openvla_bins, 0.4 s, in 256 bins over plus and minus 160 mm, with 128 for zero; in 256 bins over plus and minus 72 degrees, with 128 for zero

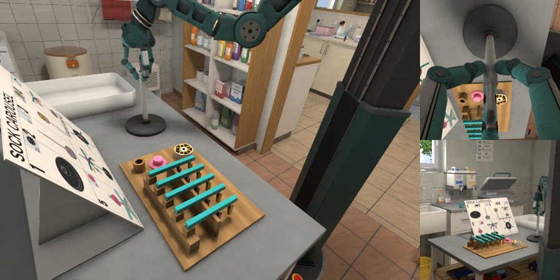R -225 -213 739, -8 83 56, 99 3 10, 15, tips 0 -15 152, 13 8 153, -15 8 152. Base. Camera 449, 9 -83 -56

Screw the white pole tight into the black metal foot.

129 128 129 131 91 103 43 128 123 128 133 131 128 124 130 128 128 128 128
